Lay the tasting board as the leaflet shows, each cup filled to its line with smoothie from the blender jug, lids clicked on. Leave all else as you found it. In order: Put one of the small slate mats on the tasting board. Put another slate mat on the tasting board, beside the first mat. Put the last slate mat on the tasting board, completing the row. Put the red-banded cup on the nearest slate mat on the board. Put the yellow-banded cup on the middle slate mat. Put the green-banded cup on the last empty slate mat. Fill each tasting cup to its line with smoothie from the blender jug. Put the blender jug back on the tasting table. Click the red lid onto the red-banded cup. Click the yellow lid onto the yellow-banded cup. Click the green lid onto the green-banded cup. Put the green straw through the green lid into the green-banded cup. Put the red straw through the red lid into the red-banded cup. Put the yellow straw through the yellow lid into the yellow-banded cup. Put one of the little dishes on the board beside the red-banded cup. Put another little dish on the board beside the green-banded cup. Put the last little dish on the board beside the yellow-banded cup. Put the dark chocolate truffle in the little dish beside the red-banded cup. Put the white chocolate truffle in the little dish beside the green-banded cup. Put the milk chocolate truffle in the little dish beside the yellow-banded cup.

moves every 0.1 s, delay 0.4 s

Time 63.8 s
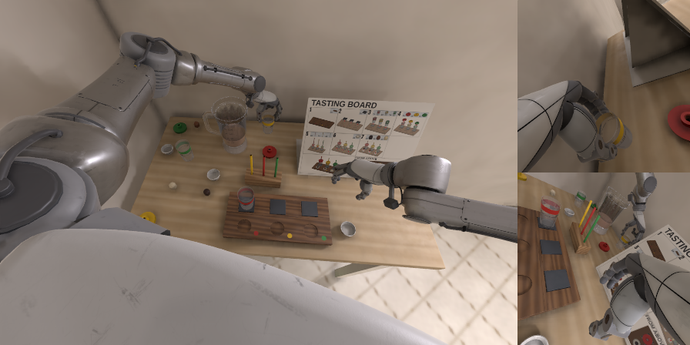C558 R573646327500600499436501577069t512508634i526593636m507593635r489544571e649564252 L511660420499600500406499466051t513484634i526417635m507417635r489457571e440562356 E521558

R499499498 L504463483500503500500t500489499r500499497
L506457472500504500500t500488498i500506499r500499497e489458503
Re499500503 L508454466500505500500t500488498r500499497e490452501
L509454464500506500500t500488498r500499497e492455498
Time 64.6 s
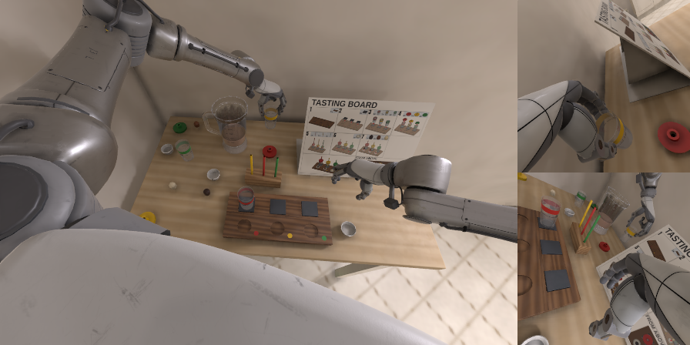C558 R573646327500600499436501577069t512508634i526593636m507593635r489544571e650563252 L514641410500600501404500471048t513483634i526418635m507419635r489456563e434541356 E521558

L518466456499507500500t500488498e505471494
L521470453499508501500t500488498
L524474451499508501500t500488498
L525477450500508500500t500488499
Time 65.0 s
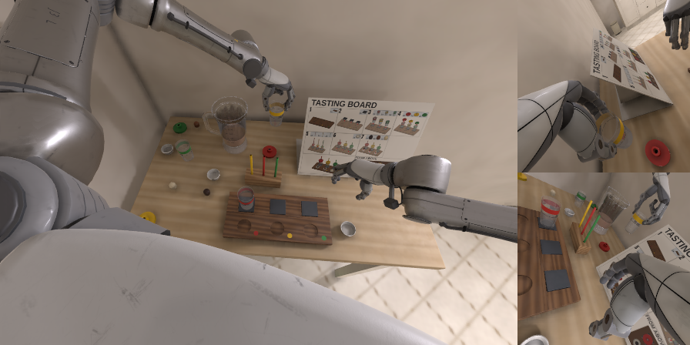C558 R573646327500600499436501577069t512508634i526593636m507593635r489544571e650563252 L518622396500600501402500480048t513483634i526418635m507419635r489454561e430523354 E521558

L524482449500508500500t500488499
L521488448499507500500t500488499
L515498446499507500500t500488498
L508509446499508499500t500488498
